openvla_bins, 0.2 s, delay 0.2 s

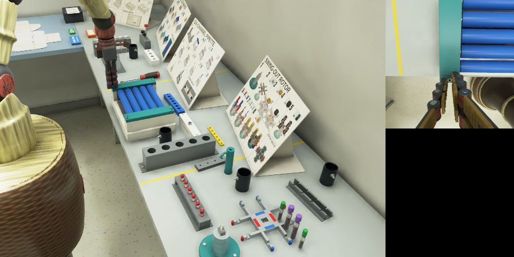R -344 -192 1548, -2 81 59, 43 54 -73, 8. Base. Camera 886, 3 -81 -59

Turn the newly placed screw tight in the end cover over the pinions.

128 127 130 125 199 182 10 128 128 128
